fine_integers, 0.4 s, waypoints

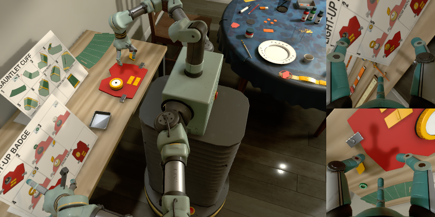R 474 -293 878, 0 0 -100, 88 47 0, 81, tips 0 -48 146, 42 24 147, -42 25 147. L 370 535 986, 71 -22 -66, -49 -84 -24, 142, tips 0 82 147, 71 -41 147, -71 -41 147. Base. Camera -113 730 1876, 21 -59 -78, -95 -32 -1
47426,-29320,87807,16177,26890,-49,8134,0,-4846,14637,4227,2405,14661,-4224,2468,14672,37004,53496,98567,-27160,8852,-12869,14210,0,8201,14657,7110,-4103,14653,-7109,-4105,14653,0,0,0

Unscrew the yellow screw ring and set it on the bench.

46434,-15582,86848,21057,23265,5,8168,0,-4863,14606,4265,2415,14669,-4192,2462,14669,36974,53536,98553,-27144,8854,-12893,14210,0,8202,14656,7111,-4104,14652,-7110,-4106,14652,-3,-8,0
